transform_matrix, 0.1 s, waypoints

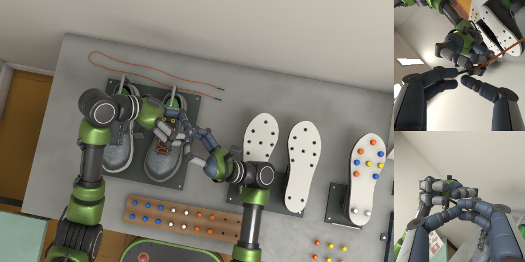R 618 5 346, 50 84 22, 73 -28 -62, 0, tips 0 -4 129, 12 5 132, -12 4 130. L 619 -11 372, -26 -95 -19, 71 -6 -70, 3, tips 0 11 129, 12 -10 130, -12 -9 131. Base. Camera 489 -66 1452, 13 4 -99, 19 -98 -1
right matrix: 0.457 0.735 0.501 0.618 -0.469 -0.279 0.838 0.005 0.756 -0.618 0.217 0.346; gripper: 0.000; thumb: 0.000 -0.004 0.129; index: 0.012 0.005 0.132; middle: -0.012 0.004 0.130
left matrix: -0.654 0.709 -0.264 0.619 0.317 -0.059 -0.947 -0.011 -0.687 -0.703 -0.186 0.372; gripper: 0.003; thumb: 0.000 0.011 0.129; index: 0.012 -0.010 0.130; middle: -0.012 -0.009 0.131
base: 0.000 0.000 0.000

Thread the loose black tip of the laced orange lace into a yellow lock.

right matrix: 0.457 0.735 0.501 0.619 -0.468 -0.280 0.838 0.005 0.756 -0.617 0.217 0.347; thumb: 0.000 -0.001 0.127; index: 0.012 0.001 0.130; middle: -0.012 0.001 0.130
left matrix: -0.654 0.709 -0.262 0.619 0.317 -0.057 -0.947 -0.012 -0.687 -0.703 -0.187 0.371; gripper: 0.005; thumb: 0.000 0.012 0.130
base: -0.001 0.000 0.000
